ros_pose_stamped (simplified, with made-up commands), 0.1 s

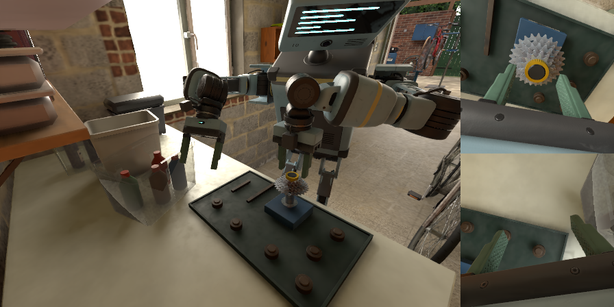R 658 -169 190, 55 8 -83, 14 -99 0, 90. L 536 60 167, 1 0 -100, 20 98 0, 58. Base. Camera 1036 187 480, -74 -49 -46, -53 85 -5
right_pose: {position: {x: 0.6576, y: -0.1695, z: 0.1898}, orientation: {x: -0.954, y: -0.070, z: -0.292, w: 0.020}}
right_gripper: {position: 0.0897}
left_pose: {position: {x: 0.5357, y: 0.0601, z: 0.1675}, orientation: {x: 0.102, y: 0.995, z: 0.001, w: 0.003}}
left_gripper: {position: 0.0576}
base: {forward: 0.0000, left: 0.0000, turn_left: 0.000}

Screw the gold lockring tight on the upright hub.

right_pose: {position: {x: 0.6575, y: -0.1695, z: 0.1899}, orientation: {x: -0.954, y: -0.070, z: -0.292, w: 0.021}}
left_pose: {position: {x: 0.5225, y: 0.0653, z: 0.1985}, orientation: {x: 0.102, y: 0.995, z: 0.001, w: 0.004}}
left_gripper: {position: 0.0671}
